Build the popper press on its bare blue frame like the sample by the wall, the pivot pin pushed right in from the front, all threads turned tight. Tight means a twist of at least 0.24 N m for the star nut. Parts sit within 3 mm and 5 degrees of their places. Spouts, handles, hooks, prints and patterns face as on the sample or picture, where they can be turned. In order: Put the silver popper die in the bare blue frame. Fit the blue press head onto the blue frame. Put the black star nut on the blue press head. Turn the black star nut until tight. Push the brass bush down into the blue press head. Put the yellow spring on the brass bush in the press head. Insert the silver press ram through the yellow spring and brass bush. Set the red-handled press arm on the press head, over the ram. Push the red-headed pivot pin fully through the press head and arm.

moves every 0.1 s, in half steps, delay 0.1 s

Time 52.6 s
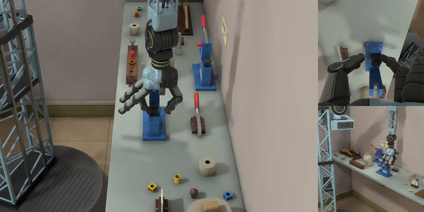C538 R505751570500600500400500500041t500471675i530624657m500535679r470624657e497567572

R495500532500500500500m500492499
R501500536m500492499
R506500539m500491498
R515500531m500489498
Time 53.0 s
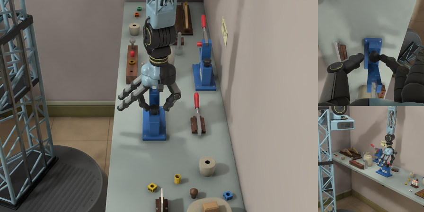C538 R504751575500600500400500500043t500469676i530624657m500535679r470624657e498567573

R514500520m500488498
R492500506m500488498
R476500496m500487497
R478500479
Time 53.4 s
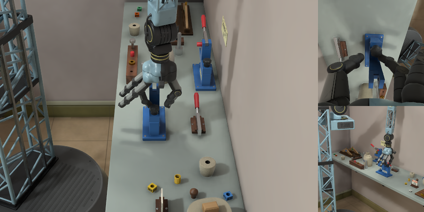C538 R505751579499600500400499500039t500468676i530624657m500531679r470624657e499567576

R488500469500488500500
R495500478500452500500m500498499
R500500484500418500500m500499500
R502500493502404499500m500499500
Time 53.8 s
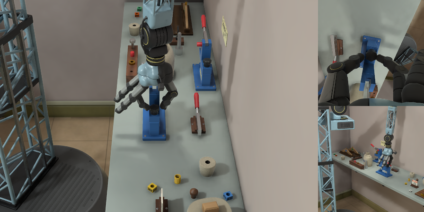C538 R501752575499600500403499478033t500468676i530624657m500525677r470624657e497567571

R503498495502414499500m500499500
R502500499500450500500m500500499
R503500500m500501500
hold
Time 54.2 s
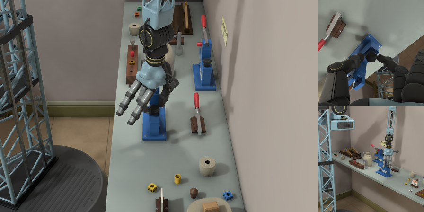C538 R501751574499600500424500435035t500468676i530624657m500527677r470624657e498567573

hold
Rt500502500m500501500
R500500500500502500500t500505500
R500500500500506500500
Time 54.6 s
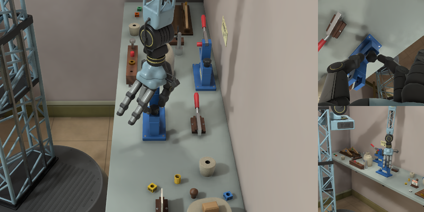C538 R501751574499600500424499435036t500469676i530624657m500529678r470624657e498567573

R500500500500508500500t500505500
R500500500500514500500t500505500m500501500
R500500500500522500500t500505500
R500500500500530500500t500501500m500499500
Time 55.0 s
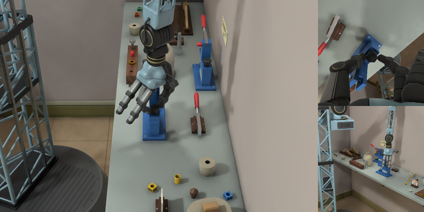C538 R501751574499600500419500442032t500475676i530624657m500529678r470624657e498567573

R499500498500534500500t500509497i500498502m500484496r500497503
R499500498500536500500t500518492i500495505m500470489r500493506
R500500500500538500500t500525488i500491507m500463483
R500500500500538500500i500492507r500492506
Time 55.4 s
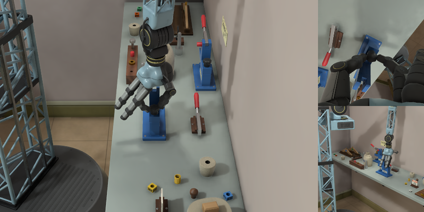C538 R501752574499600500407500464026t500476675i530621661m500525677r470620661e497567571

R500498500500538500500t500526489i500492506m500463483r500492506
R500498500500538500500i500492506r500492506
R500498500500538500500i500492505r500492505e499498498
R498498501500530500500t500525489i500493505r500492505
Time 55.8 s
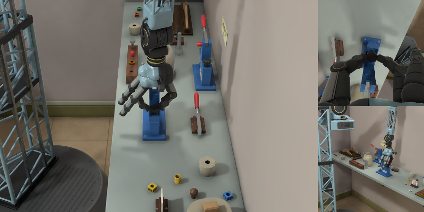C538 R501752574499600501401500490025t500477675i530611668m500525677r470611668e497567570

R498498501500520500500i500494503r500492505
R500500500500498500500i500496502r500492504
hold
Ri500496502r500496502
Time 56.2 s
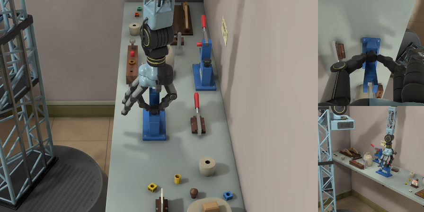C538 R502752574499600501400499495025t500477675i530603673m500525677r470600674e497567570

Ri500495502r500495502
hold
Rt500523491i500497501
Rt500511498i500503499m500476492r500503499
Rt500488507i500512493m500503505r500514493
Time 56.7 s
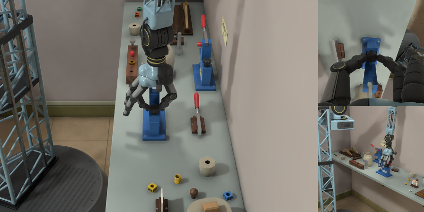C538 R502752574499600501400499496025t500477675i530598675m500525677r470595676e497567571

Rt500455508i500516490m500537507r500520489
Rt500439502i500516489m500562501r500519488
Rt500446496i500515489m500549498r500513490
Rt500468493m500530494r500507494
